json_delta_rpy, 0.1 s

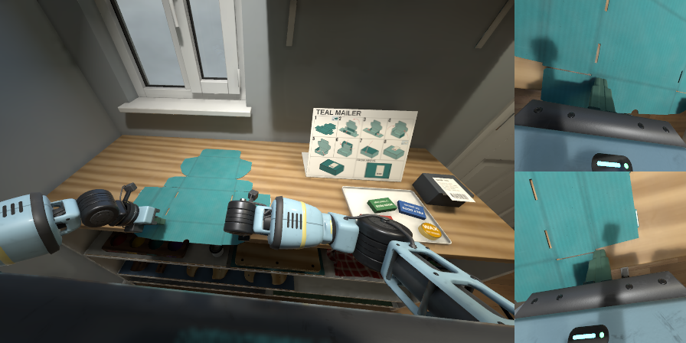R 395 62 15, 38 -2 -93, 1 -100 2, 0. L 390 373 23, 37 -21 -90, -1 -97 23, 0. Base. Head 5 43. Camera 100 6 564, 73 6 -68, 9 -100 0

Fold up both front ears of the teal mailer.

{"left": {"position": {"x": 0.0, "y": 20.9, "z": 1.5}, "rotation": {"roll": 2.2, "pitch": 0.2, "yaw": 0.0}}}
